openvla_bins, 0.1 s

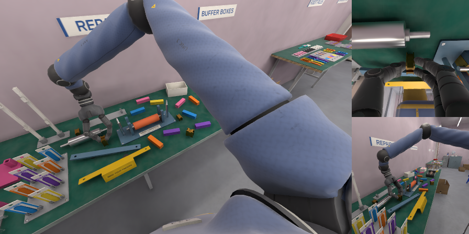R -384 105 692, 25 92 30, 90 -34 29, 16, tips 0 -20 176, 15 18 177, -15 19 178. Base. Camera 1370, 0 -71 -71

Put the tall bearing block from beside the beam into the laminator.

128 120 121 128 128 128 2 128 128 128 128 128 128 128 128 128 128 128 128
